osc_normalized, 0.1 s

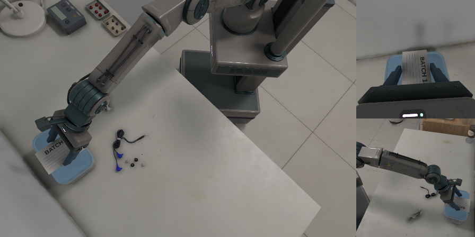R 664 593 99, 51 44 -74, 65 -76 0, 75. Camera 385 725 799, -9 -33 -94, -100 -1 9

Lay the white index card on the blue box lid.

[0.002, 0.002, 0.000, 0.000, 0.000, 0.000, -0.32]
